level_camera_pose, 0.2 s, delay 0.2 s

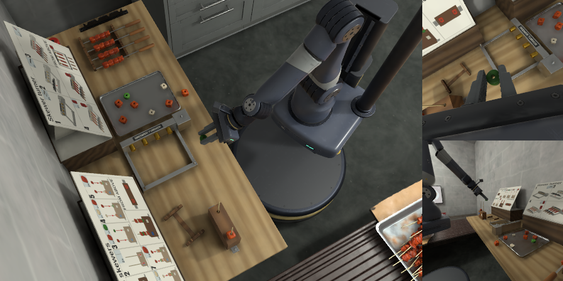R -3 1364 590, -71 69 -15, -21 0 98, 22. Base. Camera 1621, 1 92 39, 100 -2 0
R499841397429569485479500598022 B500500500

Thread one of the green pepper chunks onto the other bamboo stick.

R515838377434569471460500592016
